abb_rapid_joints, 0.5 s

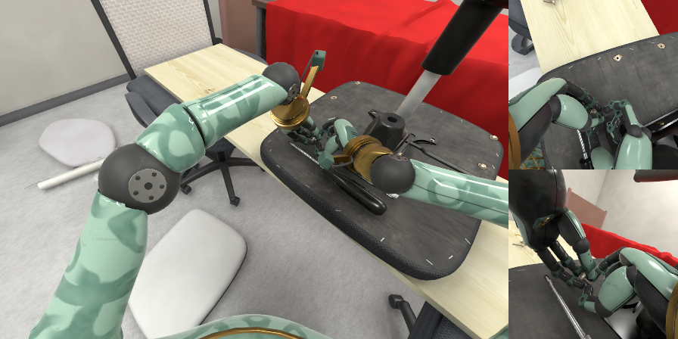R joints 130 53 58 121 43 49 -66, 491 -130 83, 46 40 -79, 89 -25 39, 5, tips 15 26 90, 15 50 92, 5 38 53. L joints 129 -12 52 47 -34 -59 114, 483 -121 101, 5 -81 -58, -55 -51 67, 3, tips 14 -36 104, 18 -52 105, 4 -51 105. Torso joints 301. Camera 132 1 416, 63 3 -78, 4 -100 0
T_ROB_R: MoveAbsJ [130.1,52.8,58.4,121.1,43.1,48.8,-66.4], vmax, fine, tool0;
T_ROB_R: g_MoveTo 5.4;
T_ROB_R: Set_thumb [15.2,26.0,90.0];
T_ROB_R: Set_index [15.4,50.1,92.0];
T_ROB_R: Set_middle [5.3,37.8,53.0];
T_ROB_L: MoveAbsJ [129.2,-12.1,52.5,47.4,-33.8,-59.2,114.0], vmax, fine, tool0;
T_ROB_L: g_MoveTo 2.9;
T_ROB_L: Set_thumb [13.8,-36.0,103.5];
T_ROB_L: Set_index [17.8,-51.5,105.4];
T_ROB_L: Set_middle [3.6,-51.4,105.4];
Set_torso [300.6];

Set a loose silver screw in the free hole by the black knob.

T_ROB_R: MoveAbsJ [136.1,49.4,57.8,122.1,51.6,57.4,-69.0], vmax, fine, tool0;
T_ROB_R: Set_thumb [15.5,26.4,89.8];
T_ROB_R: Set_index [15.0,52.2,91.7];
T_ROB_R: Set_middle [5.3,37.3,58.1];
T_ROB_L: MoveAbsJ [130.2,-10.6,52.5,49.1,-33.7,-59.1,113.8], vmax, fine, tool0;
T_ROB_L: g_MoveTo 3.0;
T_ROB_L: Set_index [17.3,-51.3,105.5];
T_ROB_L: Set_middle [3.5,-51.0,105.0];
